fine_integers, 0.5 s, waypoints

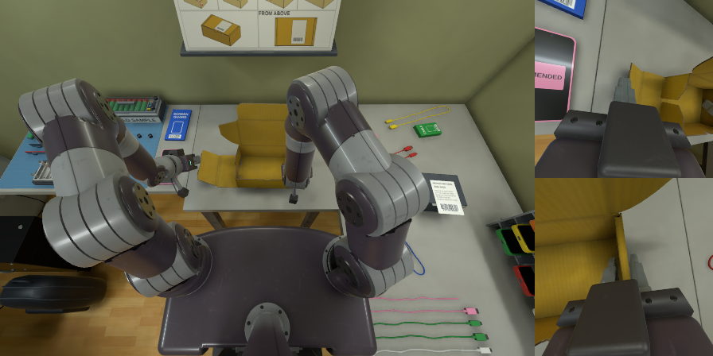R 410 -106 827, 58 -13 -80, 0 -99 16, 25. L 422 254 857, 62 -25 -74, -2 -95 31, 0. Base. Head 0 63. Camera 3 2 1540, 45 0 -89, 0 -100 0
41017,-10595,82683,28412,686,9171,2457,42165,25375,85721,26788,1156,9386,0,0,0,0,16,11002

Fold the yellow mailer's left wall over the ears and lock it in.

40951,-10736,81929,28241,613,9567,2457,41900,20579,87105,24009,2309,8229,0,-33,21,2,36,10983
